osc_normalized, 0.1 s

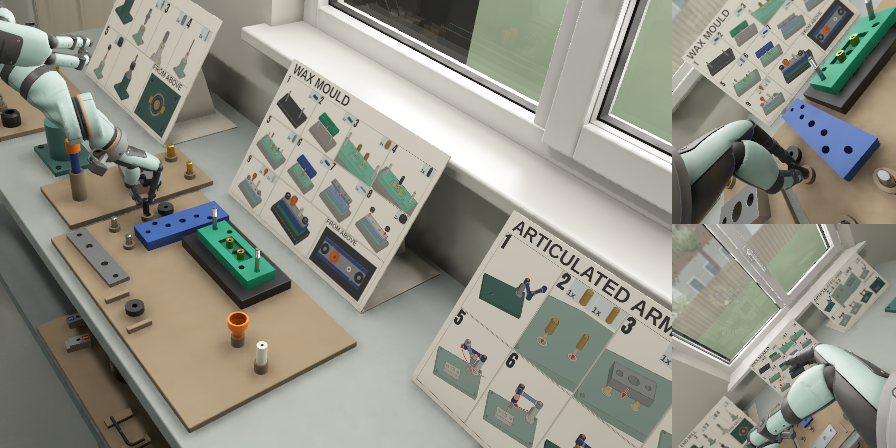R 352 101 501, 20 96 -18, 88 -26 -40, 81, tips 13 -10 103, 18 89 104, 3 90 105. L 464 390 60, 0 -1 -100, -97 -25 0, 3, tips 13 -25 105, 14 -45 106, 5 -37 57. Camera 419 -736 827, 28 76 -59, 95 -29 9

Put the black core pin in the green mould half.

[-0.002, -0.001, 0.001, 0.000, 0.000, 0.000, -1.00, 0.000, 0.000, 0.000, 0.000, 0.000, 0.000, 0.000, 0.000, 0.000, 0.028, -0.061, 0.077, 0.011, -0.002, -0.029, 1.00, 0.000, 0.000, 0.000, 0.000, 0.000, 0.000, 0.000, 0.000, 0.000]
